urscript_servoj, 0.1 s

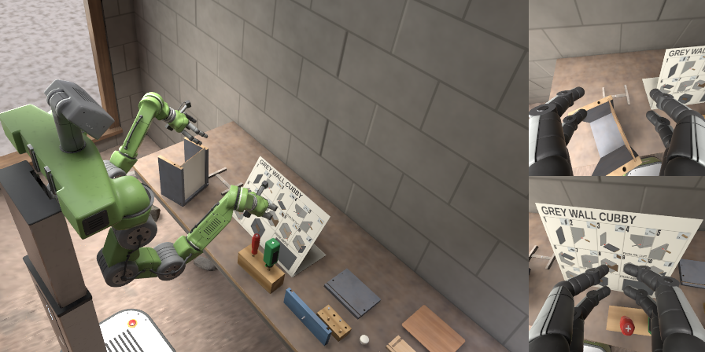R joints 10 -22 73 82 49 -109 110, 592 -229 1080, 70 12 -71, 17 -99 0, 20, tips 18 -18 147, 18 18 147, -18 18 146, -18 -18 147. L joints 10 -17 83 74 55 -119 118, 594 222 1149, 70 -13 -71, -18 -98 0, 93, tips 18 54 147, 18 -54 147, -18 -54 147, -18 54 147. Torso joints 725. Base. Camera -285 -1060 2340, 53 52 -67, 75 -65 8
servoj([0.1831, -0.3795, 1.2724, 1.4264, 0.8586, -1.8982, 1.9269]) # right
rq_move(214) # right
set_thumb([0.018, -0.018, 0.147]) # right
set_index([0.018, 0.018, 0.147]) # right
set_middle([-0.018, 0.018, 0.146]) # right
set_ring([-0.018, -0.018, 0.147]) # right
servoj([0.1684, -0.2995, 1.4567, 1.2936, 0.9536, -2.0830, 2.0517]) # left
rq_move(67) # left
set_thumb([0.018, 0.054, 0.147]) # left
set_index([0.018, -0.054, 0.147]) # left
set_middle([-0.018, -0.054, 0.147]) # left
set_ring([-0.018, 0.054, 0.147]) # left
set_torso([0.725])
set_base([0.000, 0.000, 0.0000])

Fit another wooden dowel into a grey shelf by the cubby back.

servoj([0.2182, -0.3580, 1.2680, 1.4008, 0.8819, -1.8964, 1.9056]) # right
set_ring([-0.018, -0.019, 0.146]) # right
servoj([0.1667, -0.2964, 1.4550, 1.2910, 0.9515, -2.0817, 2.0515]) # left
rq_move(66) # left
set_thumb([0.018, 0.055, 0.147]) # left
set_index([0.018, -0.055, 0.147]) # left
